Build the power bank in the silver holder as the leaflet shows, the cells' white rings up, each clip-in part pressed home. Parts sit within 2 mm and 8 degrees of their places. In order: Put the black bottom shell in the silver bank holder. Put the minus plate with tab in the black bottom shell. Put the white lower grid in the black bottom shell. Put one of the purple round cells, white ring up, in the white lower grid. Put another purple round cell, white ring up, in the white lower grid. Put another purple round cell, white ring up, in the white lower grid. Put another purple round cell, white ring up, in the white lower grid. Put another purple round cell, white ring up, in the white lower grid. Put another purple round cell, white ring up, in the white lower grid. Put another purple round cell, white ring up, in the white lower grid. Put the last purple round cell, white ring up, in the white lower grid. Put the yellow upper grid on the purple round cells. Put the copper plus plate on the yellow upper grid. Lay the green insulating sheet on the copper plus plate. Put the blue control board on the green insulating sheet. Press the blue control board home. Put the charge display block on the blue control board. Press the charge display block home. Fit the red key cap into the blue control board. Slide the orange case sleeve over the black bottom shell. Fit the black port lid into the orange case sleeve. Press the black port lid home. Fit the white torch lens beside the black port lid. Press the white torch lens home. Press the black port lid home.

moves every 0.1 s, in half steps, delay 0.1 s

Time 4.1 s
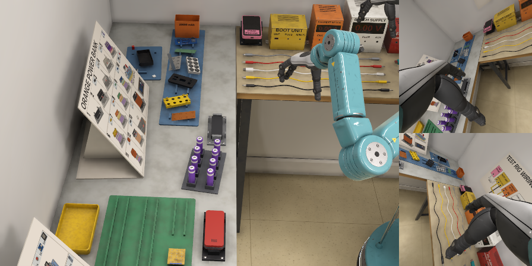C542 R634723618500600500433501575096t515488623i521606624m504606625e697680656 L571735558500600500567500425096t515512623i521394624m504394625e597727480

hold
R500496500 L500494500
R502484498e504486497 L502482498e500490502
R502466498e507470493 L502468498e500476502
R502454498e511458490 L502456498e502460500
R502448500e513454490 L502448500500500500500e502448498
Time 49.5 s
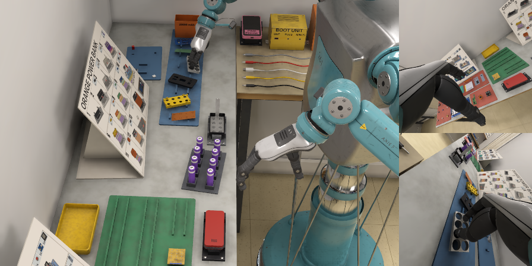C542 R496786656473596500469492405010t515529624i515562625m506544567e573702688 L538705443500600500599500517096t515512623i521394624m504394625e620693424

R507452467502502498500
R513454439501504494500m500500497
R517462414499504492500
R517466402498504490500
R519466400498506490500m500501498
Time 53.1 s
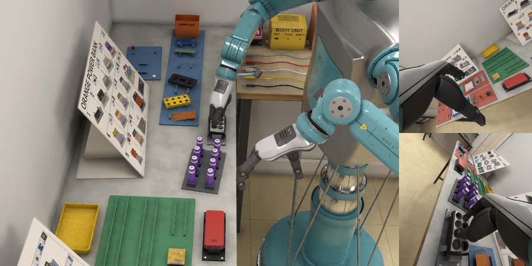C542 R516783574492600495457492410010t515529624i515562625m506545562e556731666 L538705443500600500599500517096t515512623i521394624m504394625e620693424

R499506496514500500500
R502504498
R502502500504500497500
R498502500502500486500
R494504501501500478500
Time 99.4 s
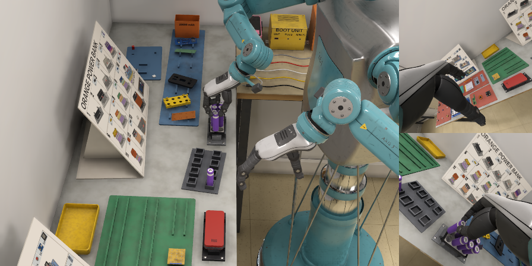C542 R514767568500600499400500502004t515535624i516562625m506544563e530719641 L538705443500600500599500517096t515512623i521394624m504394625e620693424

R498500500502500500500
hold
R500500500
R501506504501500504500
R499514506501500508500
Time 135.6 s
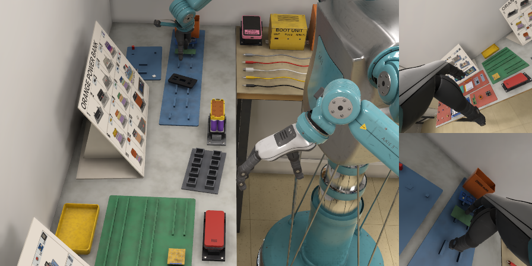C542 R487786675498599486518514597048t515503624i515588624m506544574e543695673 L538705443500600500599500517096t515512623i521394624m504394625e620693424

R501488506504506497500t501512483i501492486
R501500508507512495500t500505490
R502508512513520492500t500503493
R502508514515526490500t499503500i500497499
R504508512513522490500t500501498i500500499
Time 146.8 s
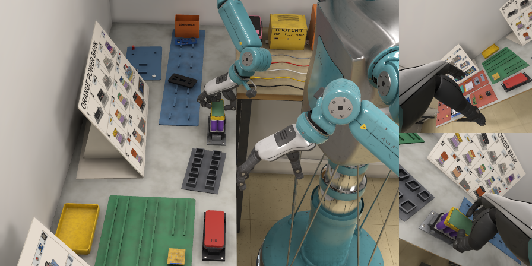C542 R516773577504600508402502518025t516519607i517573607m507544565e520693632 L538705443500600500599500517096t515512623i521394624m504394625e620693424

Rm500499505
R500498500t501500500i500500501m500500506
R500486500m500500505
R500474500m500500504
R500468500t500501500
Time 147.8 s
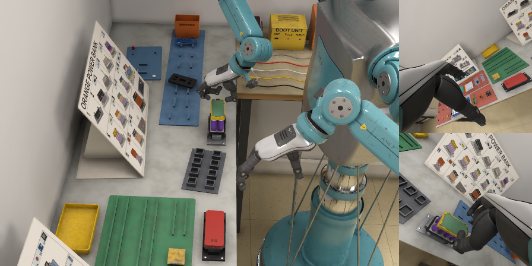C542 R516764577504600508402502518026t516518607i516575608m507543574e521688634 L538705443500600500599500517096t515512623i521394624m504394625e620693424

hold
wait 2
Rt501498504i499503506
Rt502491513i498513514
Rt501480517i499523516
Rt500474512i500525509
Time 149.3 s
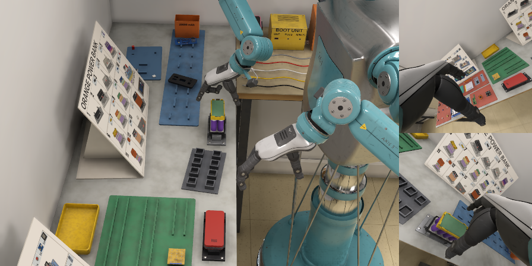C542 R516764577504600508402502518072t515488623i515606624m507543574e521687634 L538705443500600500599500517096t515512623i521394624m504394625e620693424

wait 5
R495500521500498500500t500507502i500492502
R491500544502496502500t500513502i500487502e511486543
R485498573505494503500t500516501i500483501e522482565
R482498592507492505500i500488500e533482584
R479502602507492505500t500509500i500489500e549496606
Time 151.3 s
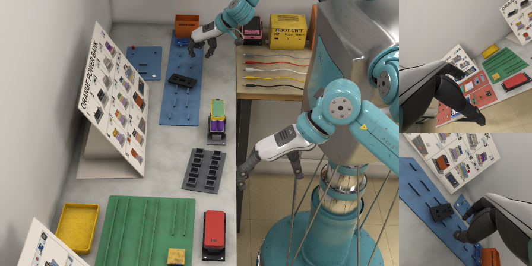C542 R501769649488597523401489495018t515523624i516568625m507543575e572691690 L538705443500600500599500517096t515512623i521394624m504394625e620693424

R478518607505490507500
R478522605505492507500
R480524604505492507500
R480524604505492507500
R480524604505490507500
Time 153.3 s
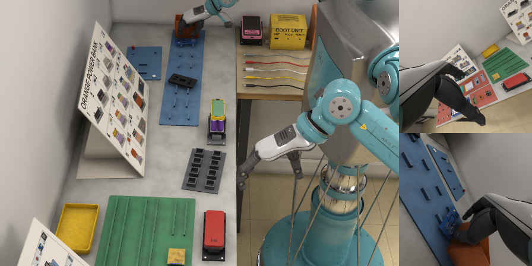C542 R490785703473592529405479479019t515523624i515570626m507543575e573693690 L538705443500600500599500517096t515512623i521394624m504394625e620693424

R500510500
R500506498
R501502496
R502500490
R506500485
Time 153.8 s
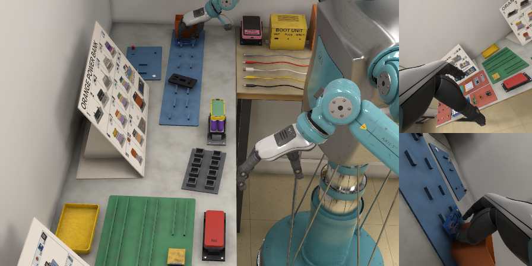C542 R490787702473592529405479479019t515523624i515570626m507543575e572694690 L538705443500600500599500517096t515512623i521394624m504394625e620693424

R505500483
R505500481
R505500479
R505500479t503501500
R503500479
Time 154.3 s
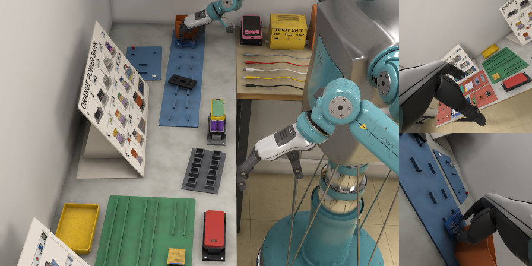C542 R491787698473592529405479479019t513522624i515570626m507543575e574693690 L538705443500600500599500517096t515512623i521394624m504394625e620693424

R501500480
R499500482t504501501
R498500484
R498500486t505502501
R498498490t505502500
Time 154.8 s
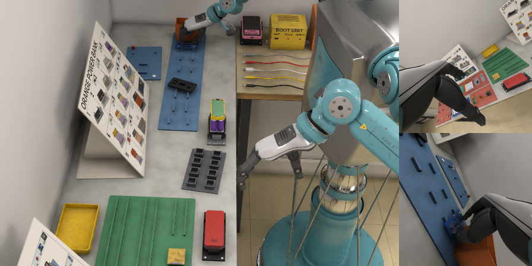C542 R491787693473592529405479479020t513522625i515570626m507543575e574693690 L538705443500600500599500517096t515512623i521394624m504394625e620693424

R502492498502500498500
R503486504501500496500t505503499
R503484506500500490500t502502499
R499488504502498484500t498500500
R496490503503496481500
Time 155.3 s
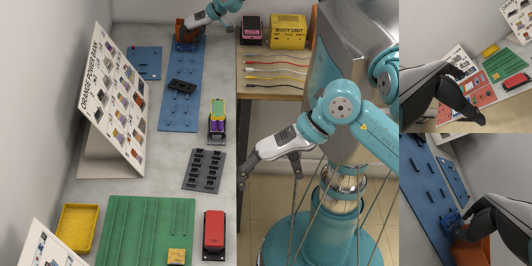C542 R492784693480593530403486478017t518525624i515570626m507543575e576692691 L538705443500600500599500517096t515512623i521394624m504394625e620693424

R496492501503494481500t497498500
R498492498501492482500
R498492498501492482500
R500494498497488482500
R502496498493482483500
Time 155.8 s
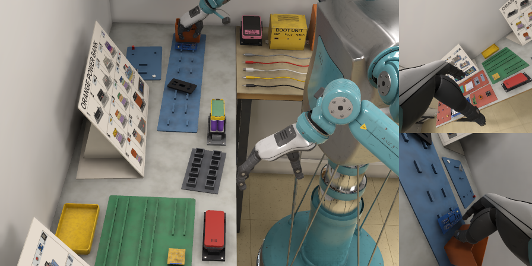C542 R491782693493595530404502471019t515523624i515570626m507543575e574691690 L538705443500600500599500517096t515512623i521394624m504394625e620693424

R502496500494478485500e493502497
R502496498494474485500
R502496498491470483500e481504493
R502496498487468484500
R503498495484466488500
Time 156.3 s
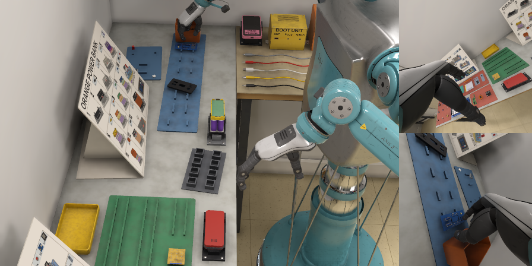C542 R492781693501598522415512449019t515523624i515570626m507543575e570692689 L538705443500600500599500517096t515512623i521394624m504394625e620693423

R504496497481466495500e478514489
R502498500480468499500
R504500501480470499500
R500498498482472499500
R500498498486478498500
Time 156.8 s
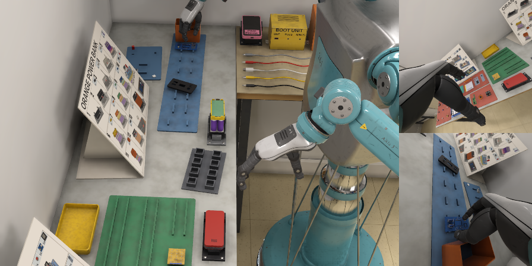C542 R493780692500600504434503425019t515523624i515570626m507543575e562696685 L538705443500600500599500517096t515512623i521394624m504394625e620693423

R500500500492484499500e479524485
hold
hold
R500500500500500500500
hold
hold
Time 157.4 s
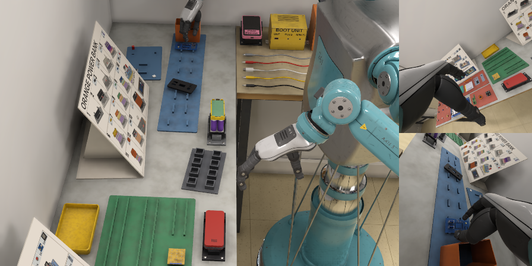C542 R493780692500600500439500421019t515523624i515570626m507543575e560699683 L538705443500600500599500517096t515512623i521394624m504394625e620693424

R502500498502496502500
R504502497505488507500
R507504495508482513500
R509506495509478517500
R509504495509474519500
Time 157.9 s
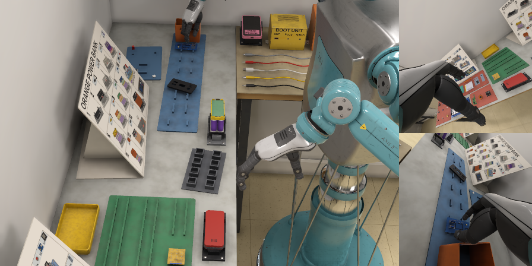C542 R494781691491599505449500414019t515523624i515570626m507543575e563698685 L538705443500600500599500517096t515512623i521394624m504394625e620693424

R509506493509472519500
R511506492509472519500
R511508494507474519500
R510514496505478517500
R506520497504486512500
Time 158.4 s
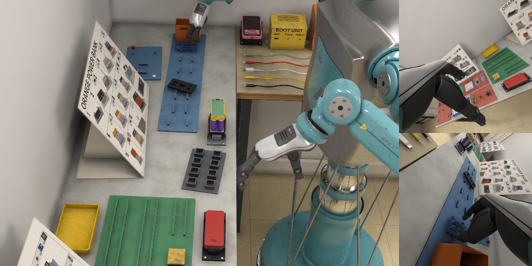C542 R496783689473596508471500404019t515523624i515570626m507543575e567698687 L538705443500600500599500517096t515512623i521394624m504394625e620693424

R502524498503492506500
R500522500t500503500i500496500
R500516500t500505500i500494500e497518496
Rt500505500
Rt500504500i500494500
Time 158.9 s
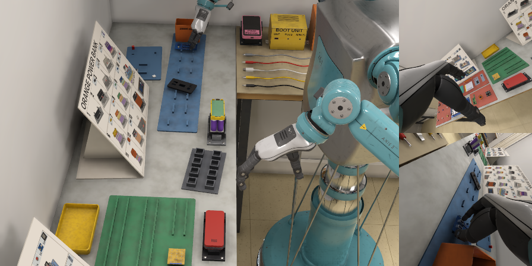C542 R496788689470595508475500403012t515527624i515565626m507543575e566701686 L538705443500600500599500517096t515512623i521394624m504394625e620693424

Rt500504500i500494500
Rt500504500i500496500
Rt500504499i501494498m500500499
R500502500t501513496i502486495m500500497
Rt502521493i504478491
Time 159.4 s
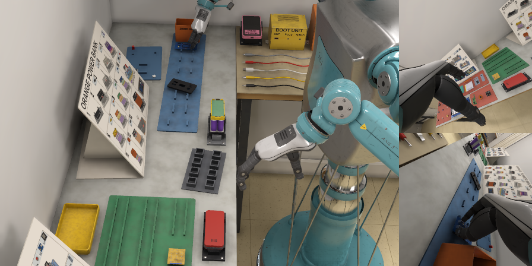C542 R496787689470595508475500403009t515528625i515562626m507543574e566701686 L538705443500600500599500517096t515512623i521394624m504394625e620693424

Rt502523492i504477490m500500497
R500500500m500500497
R500488500t502523492i504478491m500500497
R500470500m500500497
R500444500m500500497
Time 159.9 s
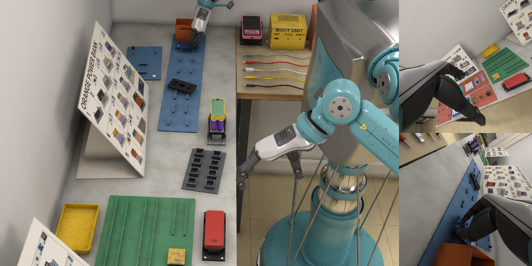C542 R496785689470595508475500403007t515530624i516559625m507544569e567699687 L538705443500600500599500517096t515512623i521394624m504394625e620693424

R501430492498504500500
R506440459500516500500m500500497
R512460421500528500500
R515476403500534500500m500500497
R517488402500534500500
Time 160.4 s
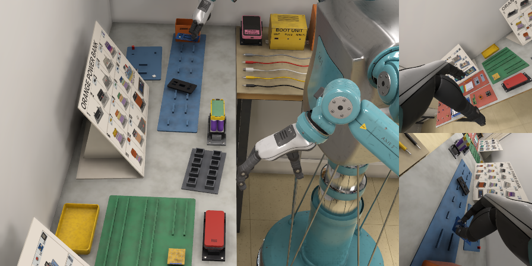C542 R498772676472595514458501409007t515530624i516559625m507544565e579689692 L538705443500600500599500517096t515512623i521394624m504394625e620693424

R513492413498530500500
R509492430498524500500m500501498
R509494440498520500500
R509496442498520500500
R509496440498522498500
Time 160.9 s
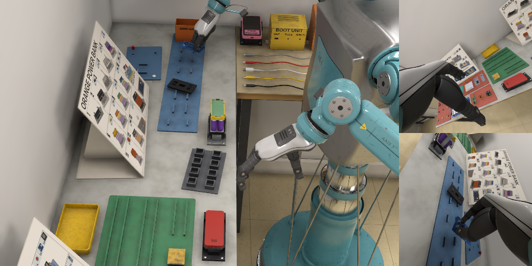C542 R501770657475595519439500421007t515530624i516560625m507545563e582686692 L538705443500600500599500517096t515512623i521394624m504394625e620693424

R509494438500522498500
R509494438500522500500
R508494432500526502500
R511492415500532502500
R512490397500538502500
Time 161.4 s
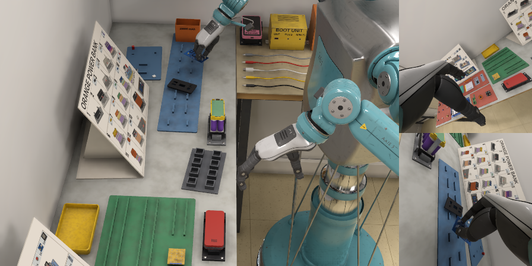C542 R504769641480595524425501434007t515530624i516560625m507545563e578689691 L538705443500600500599500517096t515512623i521394624m504394625e620693424

R512488391500542500500
R513488391500542500500
R515488390500540500500
R515490390500540500500e394584403
R515490390500540500500e393572383
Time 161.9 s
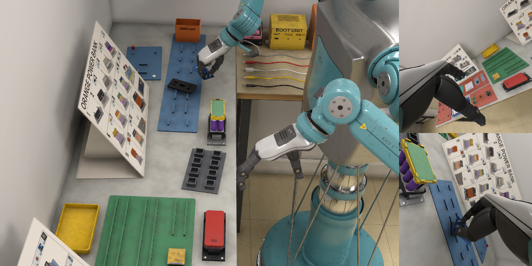C542 R508766609491595529405500469007t515530624i516560625m507545563e551712675 L538705443500600500599500517096t515512623i521394624m504394625e620693424

R516492396502538500500e407562371
R514492409502534500500e430552375
R514494419502530500500e444530385
R514496419500528498500e428468386
R513496411500530498500e413412372
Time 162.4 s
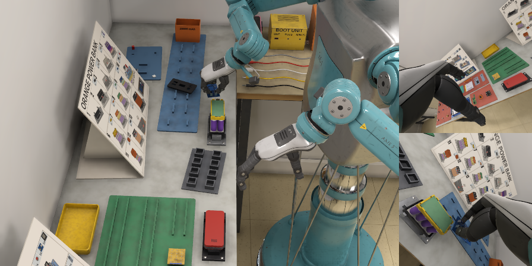C542 R513764584501595530400501499007t515530624i516560625m507545563e531719643 L538705443500600500599500517096t515512623i521394624m504394625e620693424

R509494416502532500500e432410371
R508494436502526502500e464442400
R508498460500516500500e487472439
R503500483e496490474
R499500494498502498500e499498494
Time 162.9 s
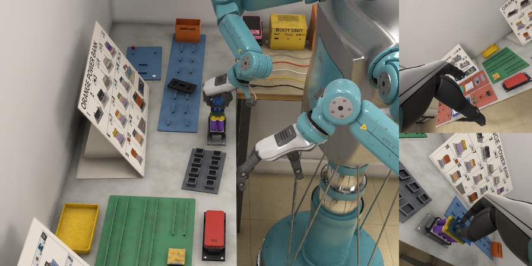C542 R515763570506595531402500518007t515530624i516560625m507545563e521706621 L538705443500600500599500517096t515512623i521394624m504394625e620693424

hold
R500500500
R502502500500498500500
R502506498500492500500e498492498
R502510498500488502500e497486496
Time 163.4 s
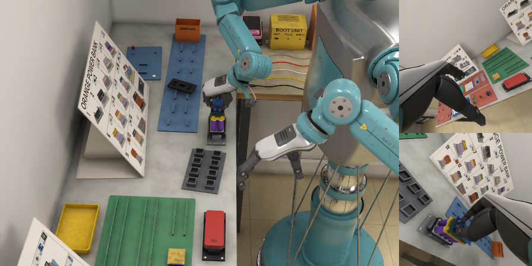C542 R515764570506595530401501516007t515530624i516560625m507545563e521705621 L538705443500600500599500517096t515512623i521394624m504394625e620693424

R502514498e497488496
R502514498e499494494
R500508500
Rt504523492
hold
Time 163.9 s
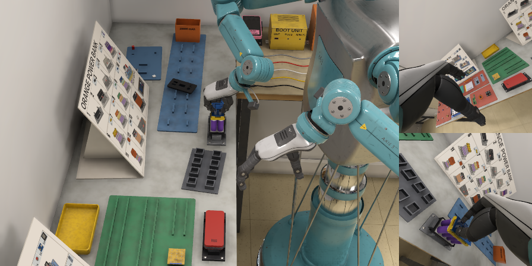C542 R515766569504595531401500513007t515530624i516559625m507545563e521703620 L538705443500600500599500517096t515512623i521394624m504394625e620693424

hold
Rt501514496i502487496
R500500500t500502499i500498499e497488494
Rt500499500i500501500
Rt500498500i500501500
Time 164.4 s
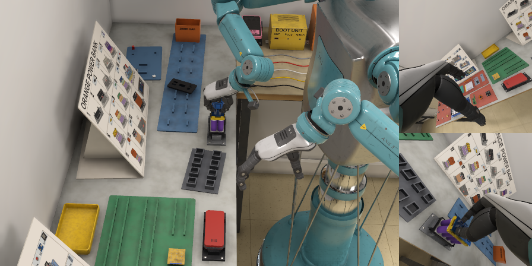C542 R515766570504595531401500513009t515529624i516561625m507545563e520702620 L538705443500600500599500517096t515512623i521394624m504394625e620693424

Rt500498500i500501500
R500498500t500504500i500498500m499499512
R500490502498498500500t500511498i501491497m499499510e499486504
R499482504494496501500t502519495i503483494m500500505e496474513
R500486512486494500500t502521493i504480492m500500497e497470533
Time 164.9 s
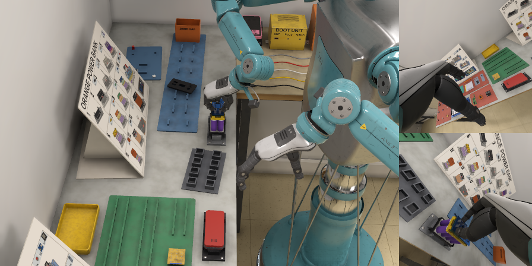C542 R515764570503596529401500511008t515530624i516561625m506544572e520699621 L538705443500600500599500517096t515512623i521394624m504394625e620693424

R501496522480492501500t502518494i503483494m500500497e502480554
R502498526474490502500t501517495i501485495m500500497e510488575
R504500528470490501500t501515495i500486495m500500497e517496584
R504500524472490500500t501514496i501488496e521500582
R501502520478492499500t501511497i502490497m500500497e523512571
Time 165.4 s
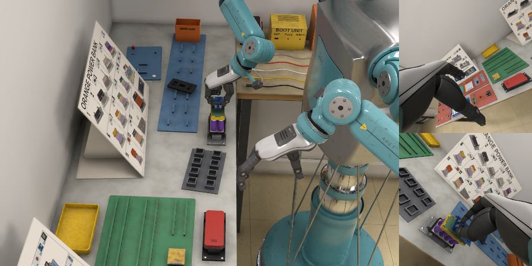C542 R515764575501600509400500504007t515530624i516560625m506544567e522696635 L538705443500600500599500517096t515512623i521394624m504394625e620693424

R500510512486494500500t501509498i502491498m500500497
R501518506t501508498i501492498m500501498
R500518500t501507498i501493498m500501498
R500516500t500505499i500495498m500501500
R500514500t500504499i500496499m500500501
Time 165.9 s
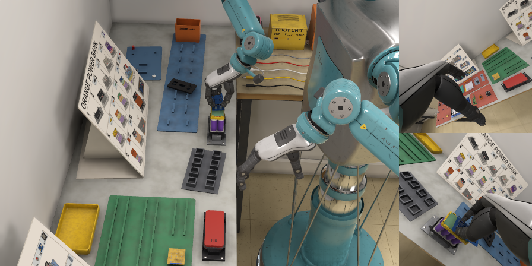C542 R515767576500600500400500500008t515530624i516561626m506545563e525699645 L538705443500600500599500517096t515512623i521394624m504394625e620693424

R500514500t500503499i500497499m500500503
R500516502t501506499i501495499
Rt501510498i501492498m500500501
Rt501514496i502488496m500500499
Rt501515496i502487496m500500498
Rt501514496i502488496
hold
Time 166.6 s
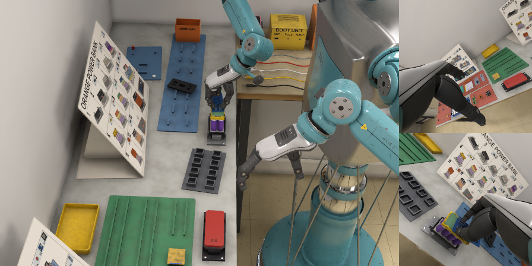C542 R515767576500600500400500500008t515530624i516560625m507545564e525700645 L538705443500600500599500517096t515512623i521394624m504394625e620693424

Rt501513497m500500499
R502510502
R502502502
R500496502
R500490502t501511497i502490497
R500480500t501509498i501492498
R498474502t501506498i501495498
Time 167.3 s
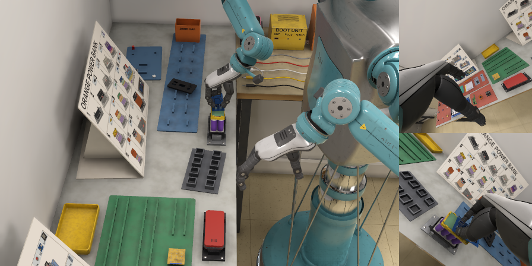C542 R516766576500600500400500500008t515530624i516560625m507545563e525699646 L538705443500600500599500517096t515512623i521394624m504394625e620693424

R491480520500504500500t500502499i500498499
R480492540500506500500t500499500i500500499e516484540
R459502561500510500500t500499500i500501500e527482559
R441506578500512500500t500498500i500501500e537482569
R430508586500514500500t500498500i500502500e541484569
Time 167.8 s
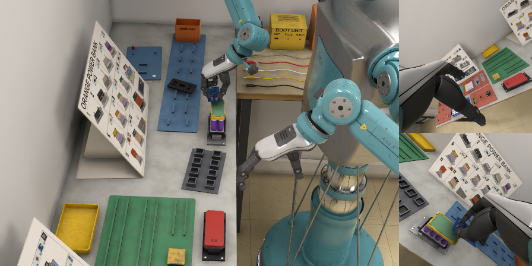C542 R509763586500600500400500506010t515528624i516562625m507545563e531694657 L538705443500600500599500517096t515512623i521394624m504394625e620693424

R426510586500514500500t500498500
R424512585500514500500t500499500i500502500m500500502
R424516583500514500500t500501500i500502500m500497504
R424518583500514502500t500501500m500499507
R423520581500514502500m500500504e517494520
